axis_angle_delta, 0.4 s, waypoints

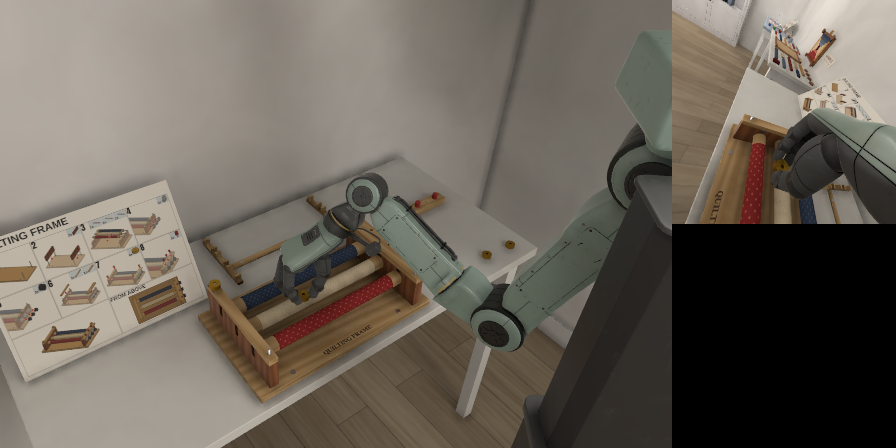R 252 496 986, 0 2 -100, -32 95 2, 15, tips 19 37 149, 31 71 150, 9 73 150, -13 52 67. Base. Camera -599 397 1871, 77 4 -63, 8 -100 4

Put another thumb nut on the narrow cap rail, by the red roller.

position: -8.9 4.3 0.6; rotation: 0.01 0.05 1.00 11.4; gripper: 0.1; thumb: 0.3 2.6 -0.9; index: -0.2 -1.1 -0.4; middle: -0.1 -1.4 -0.6; ring: 0.0 0.0 0.0
base: 0.0 0.0 0.0
